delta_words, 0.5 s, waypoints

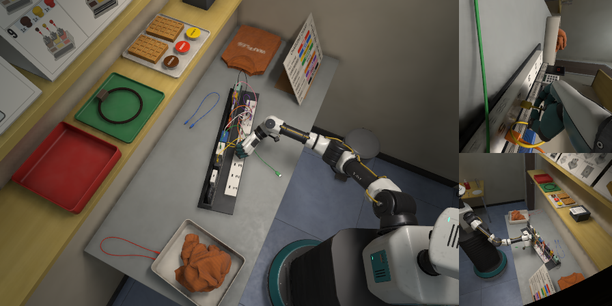R 55 1278 664, -77 61 17, -22 0 -98, 0, tips 18 36 106, 19 56 107, 7 45 66, -10 42 59, -22 40 54. Base. Camera 1352, 2 89 45, 100 -2 0

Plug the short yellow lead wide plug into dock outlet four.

R right 2 tipaway 0 open 14t499490500i498511500m500499508r500499507l500499506 B500500500
